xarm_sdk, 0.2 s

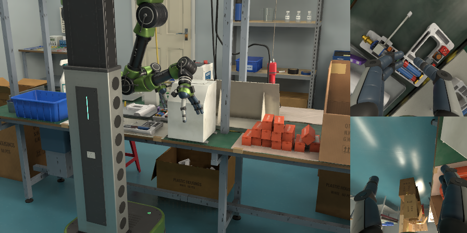R -4 -461 939, -4 -30 -95, 99 -14 0, 126, tips 0 -75 146, 12 74 147, -12 74 147. L 493 -99 819, 12 -24 -96, -78 -62 6, 20, tips 0 19 145, 12 -18 147, -12 -18 147. Base. Camera -1633 -1087 1468, 88 38 -29, 40 -92 -1
right.set_servo_cartesian([-4.4, -461.3, 938.7, 179.8, 17.9, 82.1])
right.set_gripper_position(850)
right.move_thumb(0.0, -74.9, 145.6)
right.move_index(11.5, 73.7, 146.7)
right.move_middle(-11.5, 73.7, 146.7)
left.set_servo_cartesian([493.4, -99.5, 819.4, 176.5, -15.1, -50.5])
left.set_gripper_position(135)
left.move_thumb(0.0, 18.8, 145.1)
left.move_index(11.5, -18.4, 146.6)
left.move_middle(-11.5, -18.1, 146.9)
base.move(0.0, 0.0, 0.0)

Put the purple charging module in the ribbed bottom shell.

right.set_servo_cartesian([-4.3, -461.5, 938.7, 179.8, 17.9, 82.1])
left.set_servo_cartesian([514.9, -77.6, 819.5, 174.7, -10.7, -35.1])
left.set_gripper_position(140)
left.move_thumb(0.0, 19.4, 145.3)
left.move_index(11.5, -18.3, 146.7)
left.move_middle(-11.5, -18.8, 147.1)
